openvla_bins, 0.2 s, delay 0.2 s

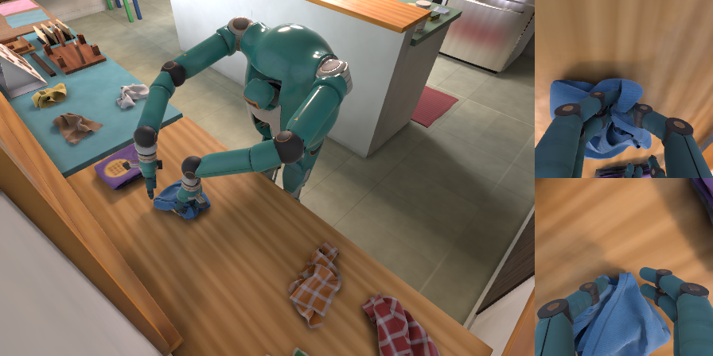R -434 45 1191, -15 77 62, -27 -63 73, 39, tips 0 -29 146, 12 27 147, -12 28 147. L -289 114 1148, -26 62 74, -69 41 -59, 1, tips 0 8 142, 12 -11 144, -12 -10 145. Base. Camera 1761, 0 -67 -74

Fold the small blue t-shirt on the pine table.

127 122 125 127 149 143 93 128 127 128 128 129 128 128 129 128 128 128 128 128 128 128 0 128 128 128 128 128 128 128 128 128 128 128 128
